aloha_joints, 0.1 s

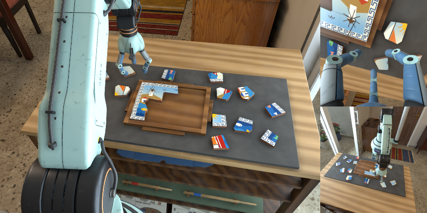R joints -13 41 84 -3 49 -69, 545 132 75, -1 -1 -100, 10 100 -1, 63, tips 0 -39 147, 34 20 147, -34 20 147. Torso joints 280. Base. Camera -158 -209 718, 63 22 -75, 28 -96 -5
[-0.233, 0.708, 1.463, -0.051, 0.850, -1.208, 0.44, 0.000, -0.039, 0.147, 0.034, 0.020, 0.147, -0.034, 0.020, 0.147, 0.280, 0.000, 0.000, 0.000]

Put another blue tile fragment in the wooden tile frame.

[-0.273, 0.800, 1.310, -0.046, 0.907, -1.123, 0.44, 0.000, -0.039, 0.147, 0.034, 0.019, 0.147, -0.034, 0.020, 0.147, 0.280, 0.000, 0.000, 0.000]
